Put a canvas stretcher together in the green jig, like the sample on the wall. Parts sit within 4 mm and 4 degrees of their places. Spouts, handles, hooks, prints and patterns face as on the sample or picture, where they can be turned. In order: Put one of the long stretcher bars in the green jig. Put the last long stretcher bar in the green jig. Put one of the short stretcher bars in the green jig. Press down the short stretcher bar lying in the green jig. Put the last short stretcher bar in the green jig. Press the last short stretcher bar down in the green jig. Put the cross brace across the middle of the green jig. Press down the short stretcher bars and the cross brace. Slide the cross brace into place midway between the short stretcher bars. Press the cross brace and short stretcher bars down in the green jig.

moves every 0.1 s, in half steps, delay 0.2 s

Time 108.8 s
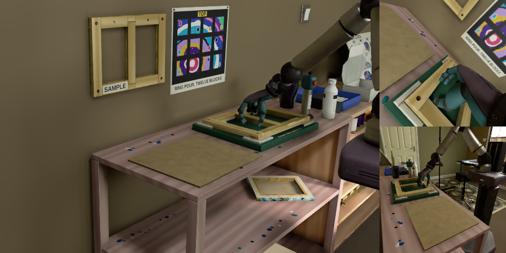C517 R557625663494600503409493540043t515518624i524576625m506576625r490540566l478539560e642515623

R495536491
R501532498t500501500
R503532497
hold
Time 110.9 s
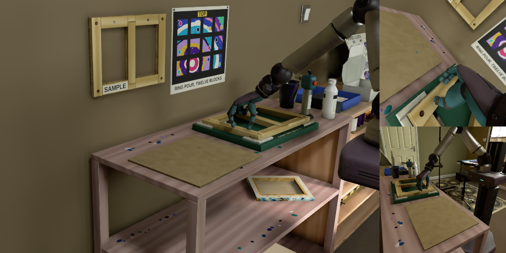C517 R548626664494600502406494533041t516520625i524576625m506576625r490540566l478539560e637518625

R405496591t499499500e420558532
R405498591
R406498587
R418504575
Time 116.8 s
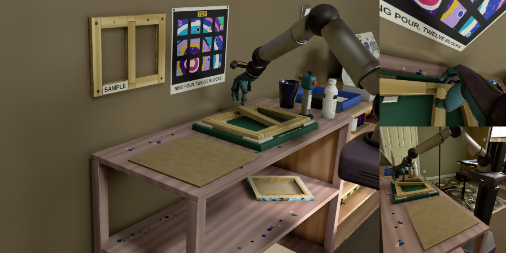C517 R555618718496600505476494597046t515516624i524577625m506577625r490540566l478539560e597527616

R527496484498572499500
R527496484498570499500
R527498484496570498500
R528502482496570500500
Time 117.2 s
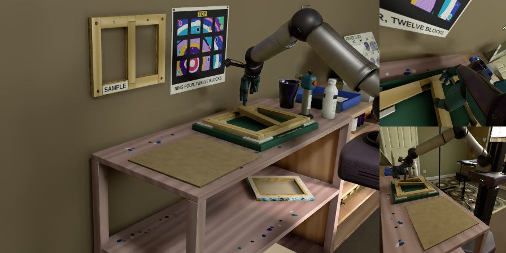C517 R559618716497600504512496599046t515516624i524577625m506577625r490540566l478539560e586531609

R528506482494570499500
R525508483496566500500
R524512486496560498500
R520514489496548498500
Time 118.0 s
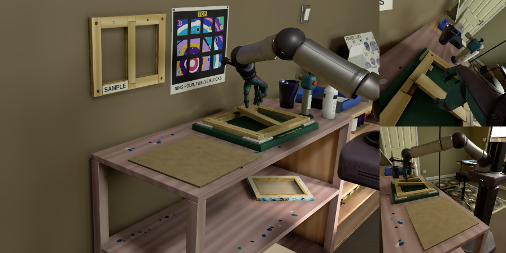C517 R566620712500600501573499568046t515516624i524577625m506577625r490540566l478539560e576545609

hold
hold
hold
R505520502500504500500
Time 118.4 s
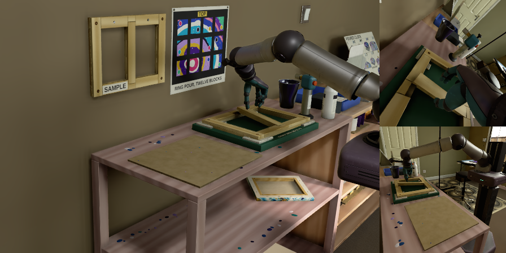C517 R567621711500600500577500564046t515516624i524577625m506577625r490540566l478539560e576547610

R508542506500506500500
R508552506500506500500
R505546504t500505500i500495500m500495500
R504530500
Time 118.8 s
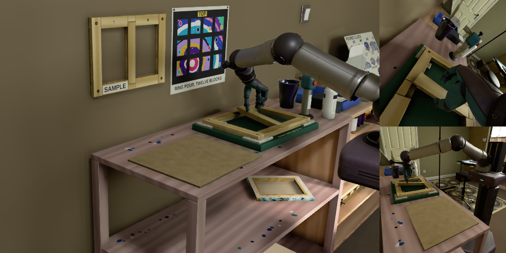C517 R568626712501600500578500562046t515516624i524577625m506577625r490540566l478539560e576550611

R503518499t500505500i500495500m500495500
Rt500499500i500495500m500495500
Ri500495500m500495500
Ri500495500m500495500
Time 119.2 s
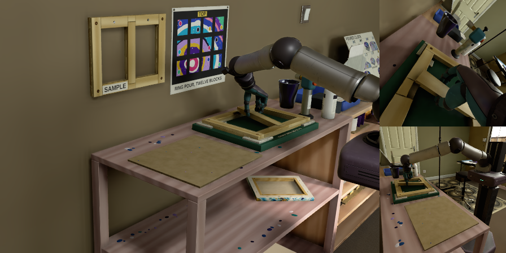C517 R568630712501600500578500562037t515520625i524572625m506572625r490540566l478539560e575552612

Ri500495500m500495500
Ri500495500m500495500
Ri500495500m500500499
Rt501507499i499498499m500498499
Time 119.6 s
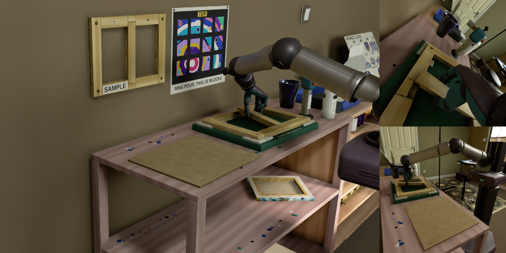C517 R568630712501600500578499562034t514517625i524566626m506566626r490540566l478539560e575553612

Rt502517497i499495498m500494498r500501498l501501498
R500500496500498500500t502525494i498491496m500489496r500500497
R495498491500494500500t502526493i498488496m499488495r500500497l501500497
R489498484500488500500i498487496m499487495r500500497l501500497
R485498480500484500500t502525494r500500497
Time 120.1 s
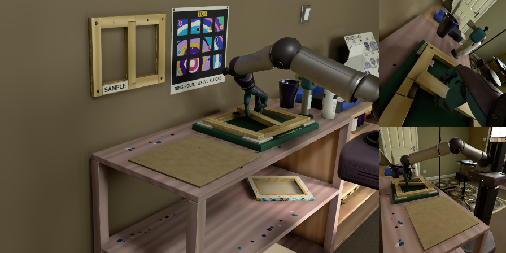C517 R568630712501600500578499563030t515520624i524565625m506565625r490540563l479539558e575552612

R484498477500482500500r500500497l500500498
R487498481500484500500r500500497l500500498
R491498485500488500500
Rr500501497l500501498
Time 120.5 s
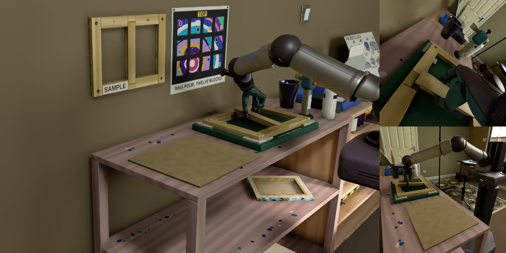C517 R565630709501600500572499569030t514520624i524565625m506565625r490540560l479539555e574550609

hold
hold
Rr500501499l500501498
hold
R505500498499500502500
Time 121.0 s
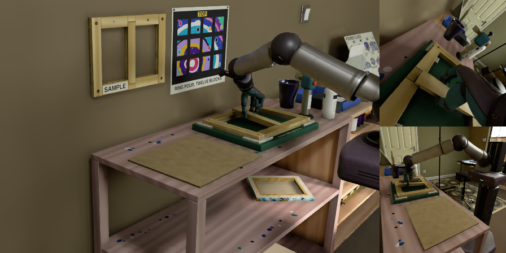C517 R564630708501600500569499572030t514520624i524564625m506565625r490541557l478541552e573548607

Rr499501499
R506502501
R506504501500500500500
R506506501
R504508500
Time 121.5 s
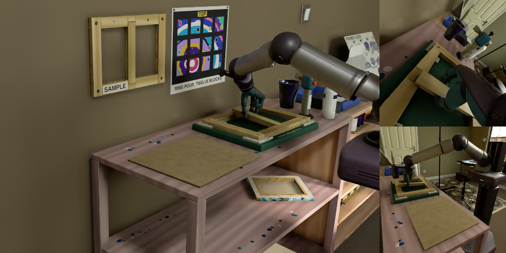C517 R564630708500600500569500573030t514520624i524564625m506565625r490542556l478541551e574548607

R503508497
R503510497
R503510497
R503508497
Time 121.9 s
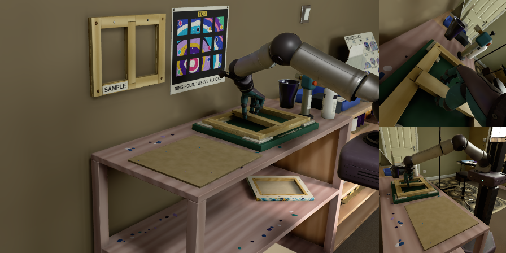C517 R564632708500600500569500573030t514520624i524565625m506565625r490542556l478541551e573549607

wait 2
R503502497t501513498i499494499m500493498
R503498497t501500500i500499500m500499500
R503494497t500498500i500502500m500502500
R503488497t500496500i500504500m500504500
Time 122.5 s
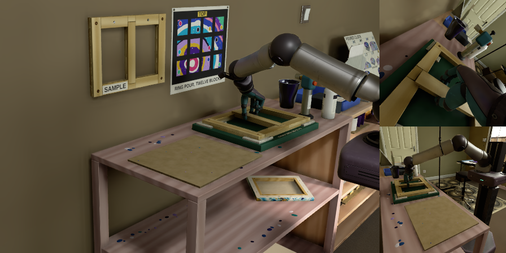C517 R564632708500600500569500573031t514519624i524565625m506565625r490542556l478541551e573549607

R502474496t500495500i500510500m500510500r500499502l500499501
R500460500500498500500t500497500m500509500r501497503l501498505
R496460509502488501500t500502500m500506500r500499506l500499504
R491468520503476499500t500504500r500499504l500499503
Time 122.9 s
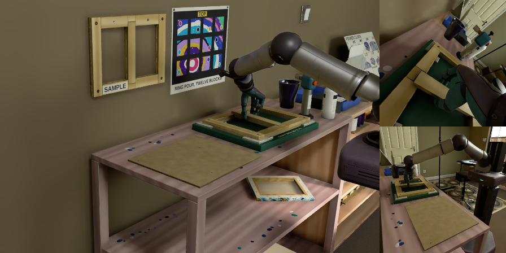C517 R564630708500600500569500573043t515514624i524572625m506572625r490542557l478541551e574548606

R486480531503464497500r500500503l500500502
R482490540505454498500r500500502
R478496545505448498500r500500502l501500502
R477498547505446498500r500500502
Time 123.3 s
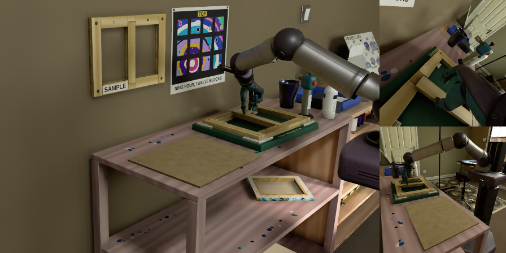C517 R562625711501600501558498582043t515517624i524575625m506576625r490540562l478539556e575545606

R477498547507446499500r500500502l501500502
R477498547507446499500r500500502
R482504540507452499500r500500502l500500502
R485512533504462500500
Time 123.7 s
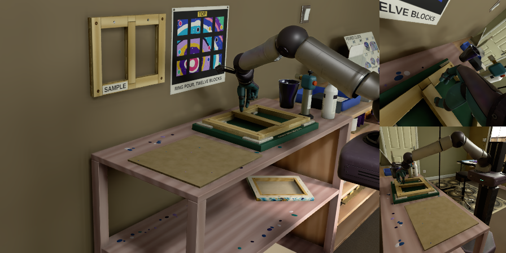C517 R558625719501600505531495595043t515518624i524575625m506576625r490540565l479539558e578543610

R492526518502476501500
R496538509
R501552503t502503500
R503560499t503504500
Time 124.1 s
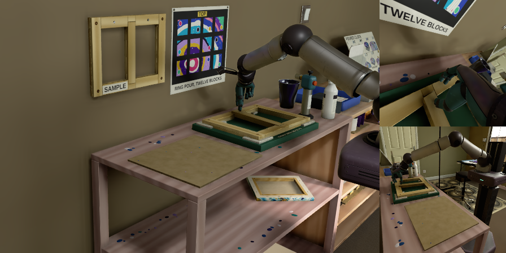C517 R555626725500600507510493599045t513515624i524575625m506576625r490540566l478539560e583543616

R503562497501502498500t504506501
Rt505506501
Rt506506501
R506560501t507506501
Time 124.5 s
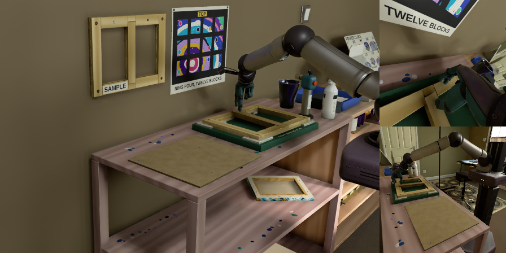C517 R555626725499600506508494599045t511515623i524575625m506576625r490540566l478539560e584544618

Rt507507502
Rt508507502
R504542500t508508502
R505512498t509509501
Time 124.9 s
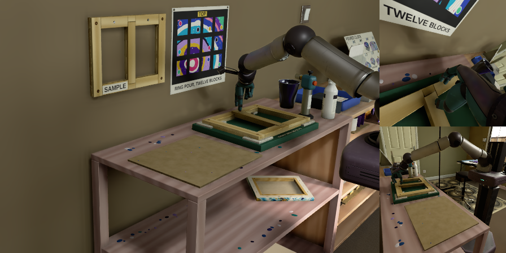C517 R555626725499600505508495600045t512515624i524575625m506576625r490540566l478539560e585544618

R506492492505512498500t509507501i500502500m500502500
R508484482505526498500t508507500
R512478468503544499500m500501500
R515478456500558500500t499499499
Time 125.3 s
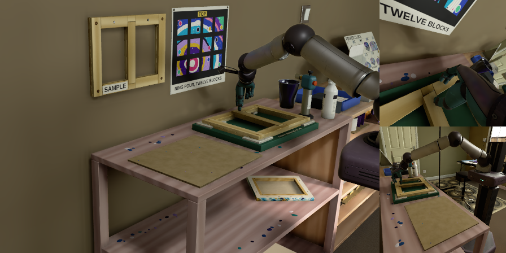C517 R556625724500600505513495599041t520521625i524577625m506577625r490540566l478539560e584543616

R520484450497566503500t495495499
R521496448495568502500t494494499
R519506452495566502500
R517516457495556502500t498498500
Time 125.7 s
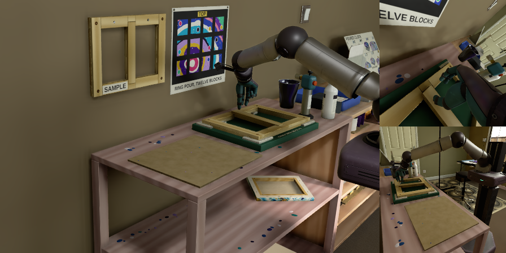C517 R558623717500600503546497589044t517518624i524577625m506577625r490540566l478539560e577545610

R512528468495542502500
R510536483
R506534492t500505500i500495500m500495500
R503526497
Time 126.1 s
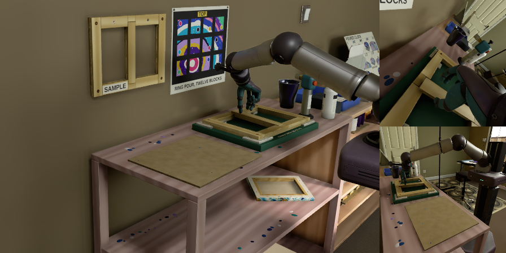C517 R560627711500600501568500574046t515516624i524577625m506577625r490540566l478539560e575549609

R501514498t500505500i500495500m500495500
Rt500504500i500495500m500495500
R503502499t500504500i500495500m500495500
Rt500499500i500495500m500495500
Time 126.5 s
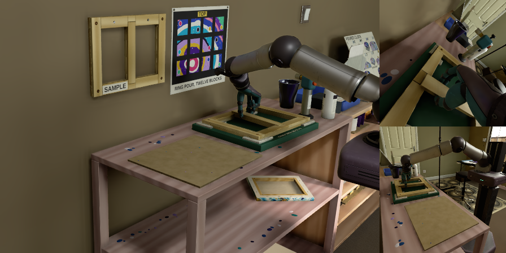C517 R560630711500600500569500573035t515521624i524571625m506571625r490540566l478539560e574551609

Rt500503499i499498499m500498499
Rt501514497i499495498m500495498r500500498l500500498
Rt502524494i499491498m499492497r500500497l501500497
Rt502525493i499489497m499490496
Ri498488497m499489496r500500497l501501497
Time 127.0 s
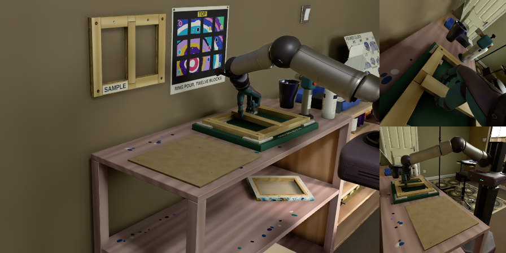C517 R560630711500600500569500573031t515522624i524568625m506569625r490540565l478539559e574551609

Rm500488496r500500497
Rl500500498
R506500501496502505500r500500497l500500498
R507502503492502508500
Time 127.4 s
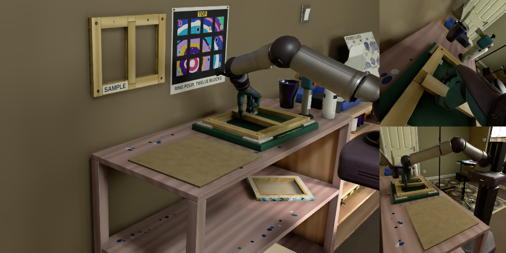C517 R560630711500600500568500573030t515524624i523568625m506569625r490540561l479540555e574551609

R511502505489504510500r500501497l500501498
R510504507490504509500
R511506505493504506500
R507506503i499488497r500501498l500501498
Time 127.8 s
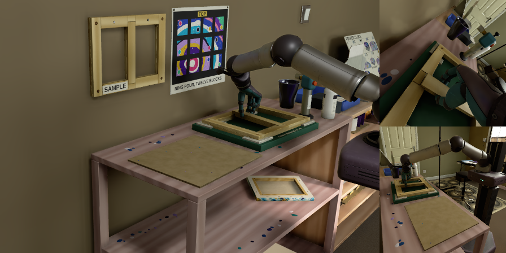C517 R561630711495600495569506572030t515523624i523568625m506568625r490541558l479541553e577550612

R505504502503502497500
R503504499508502493500
R499506497510500491500i499489497m499490496r499502499
R498508495510498491500
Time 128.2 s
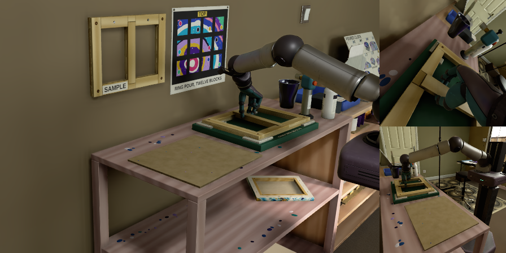C517 R561631712495600495570507571030t515523624i524567625m506568625r490541556l478542551e577551613

R498506495
R498504495
hold
hold
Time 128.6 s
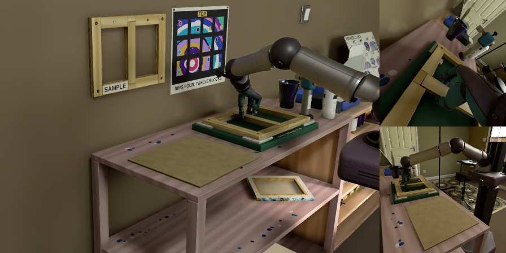C517 R561632711500600500570500571030t515523624i524568625m506568625r490543556l478542551e574552611

R501502498500498500500t501518496i499491498m500492498
R501500498500496500500t500506499i500497499m500497499
R499496497t500499500i500501500m500501500
R499488497t500497500i500503500m500503500
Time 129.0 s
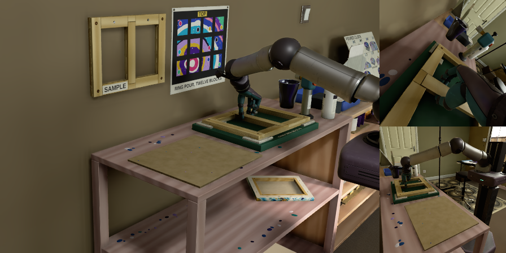C517 R561632711500600500570500572030t515523624i524568625m506569625r490543556l478542551e574553610

R499474497t500495500i500505500m500505500
R502460496500498500500t500498500i500503500m500502500r500499502l500499501
R508456492500488500500t500492500i500508500m500508500r500498504l500498504
R515462487500476500500t500482500i500519500m500519500r500499503l500499503
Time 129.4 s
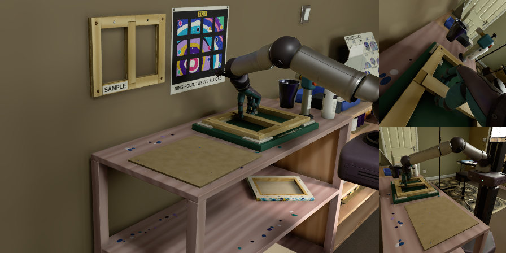C517 R560630711500600500569500573038t515519624i524573625m506573625r490543556l478542551e574551610

R525470478500456500500t500472499i500529499m500530500r500499506l501499506
R531480470500442500500t500476499i499522499m500526500r500499505l501499504
R537488466500432500500r500500504l501499504
R539494462500428500500t500495499i500505499r500500502
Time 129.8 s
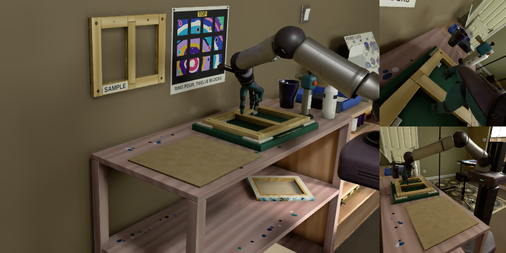C517 R563624708500600500552500585093t515493624i524601625m506601626r490541563l478539557e577539604

R539496462501426498500r500500502l500500502
R539498462498426499500
R538500464498426499500
R540500465500428500500
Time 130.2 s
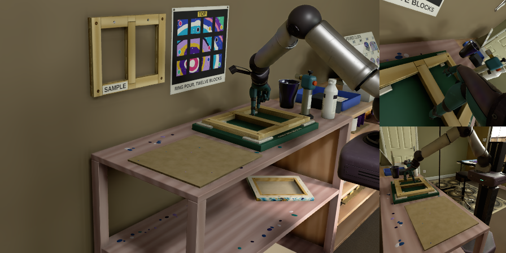C517 R570623702501600499514500599096t515488623i524606624m506606625r490541565l478539559e587524602

R540498465500428500500
R538498464500428500500
R537498466499428502500
R534498467499428502500
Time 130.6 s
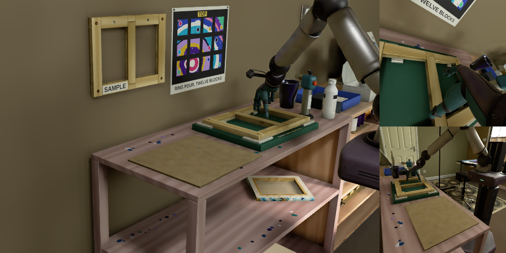C517 R575624697501600499478501597096t515488623i524606624m506606625r490541565l478539560e603515607

R533500471499434502500
R529502474499442502500
R525506478499454502500
R517504486499468502500
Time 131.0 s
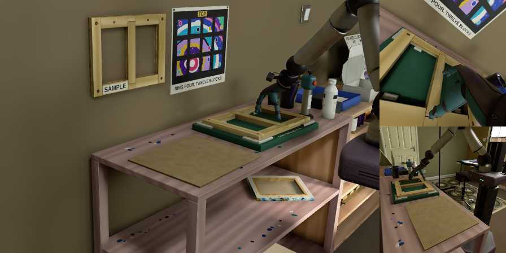C517 R580624692502600499442502581096t515488623i524606624m506606625r490541565l478539560e631511617

R510502491499482502500
hold
hold
hold
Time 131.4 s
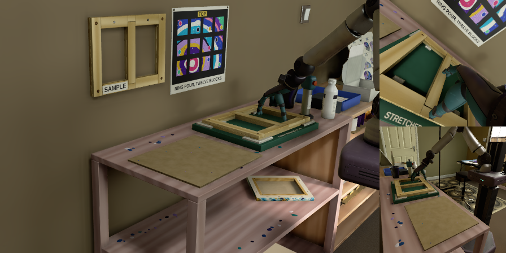C517 R583625690501600499428501569096t515488623i524606624m506606625r490541565l478539560e648515622

hold
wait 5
R501510498
R501520498
R501532498
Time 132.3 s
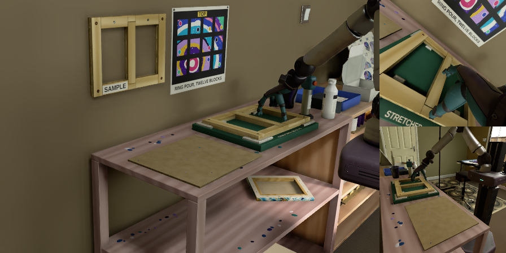C517 R583625690501600499428501569096t515488623i524606624m506606625r490541565l478539560e648516622

R501536498
R502534496
R502536495
R502534495
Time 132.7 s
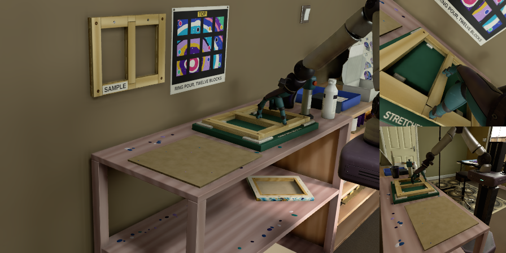C517 R583629690501600500428501569096t515488623i524606624m506606625r490541565l478539560e647517624

hold
hold
Rm500503502
hold
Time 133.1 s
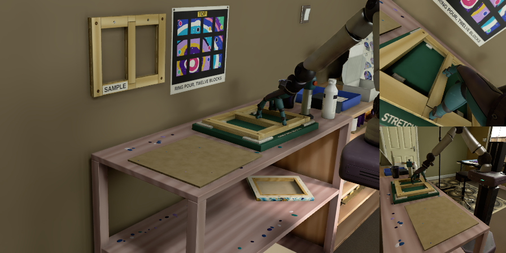C517 R583629690499600502428498569096t515486622i524606624m506605624r490541565l478539560e647518625

Rt500502500
Rt500503501
R503538493m499504502
R502544495
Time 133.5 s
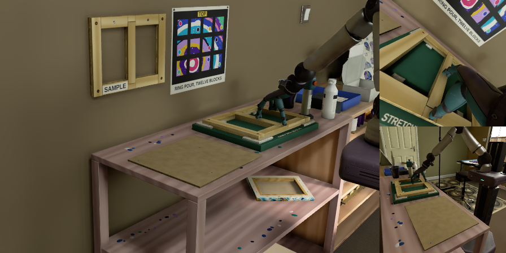C517 R583629690499600502428498569096t515486622i524606624m507605624r490541565l478539560e647518625

R503546493m499505502
Rt500504501m499505502
Rm499506502
Rt501505501
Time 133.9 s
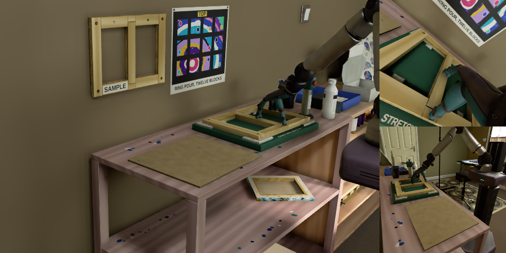C517 R583629690499600503428497569096t515486622i524606624m506604625r490541565l478539560e647518625

R505548494m500507502
Rt501506501
Rt501506501m500508501
R502548495
Rm499507501
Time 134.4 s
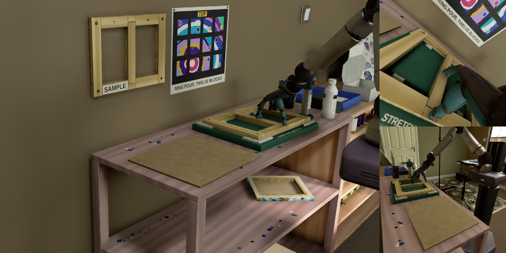C517 R583629690499600503428497569096t515487622i524606624m507605626r490541565l478539560e647518625

Rm499507501
hold
Rm499508501
R502548495493498497500
R502548495496498500500
R502548495497498503500m499509500
R502550495499500506500
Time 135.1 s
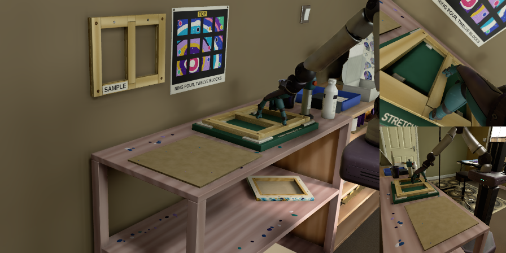C517 R583629690499600503428497569096t515486622i524606624m506605626r490541565l478539560e647518625

hold
R506548492502500505500m499501500
Rm499498500
Rm500497501
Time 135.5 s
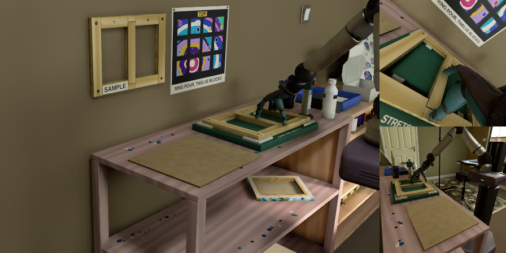C517 R582629691498600503428497569096t514484621i524606624m506614625r490541565l478539560e648518625

Rm500495501
Rm500494502
Rm500492502
Rm500491502
Rm500489502
Rm500488502
Rm500486503
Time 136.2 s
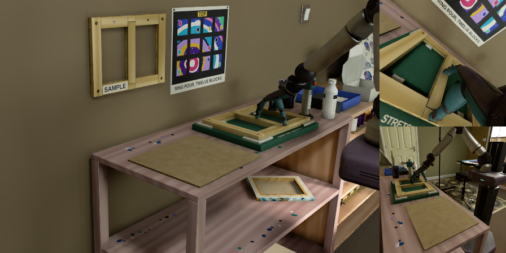C517 R583630691498600503428497569096t515484621i524606624m506614624r490541565l478539560e648518625

Ri499500500m500485503
R506546492m500484503
Rm500483503
Rm501482503
Ri500499500m501482503
Rm501483503
Ri500498500m500482503
Rm500482503
Ri500501500m500481503
Ri500502500
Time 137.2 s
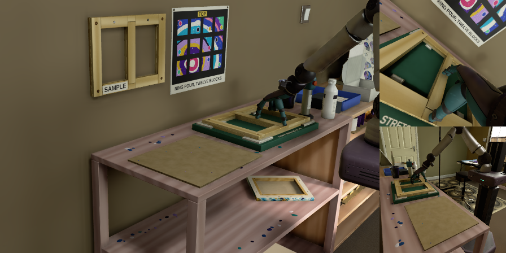C517 R582630691498600503428496569096t515483621i523604624m506609624r490541565l478539560e648519625

Rm500481503
hold
hold
hold
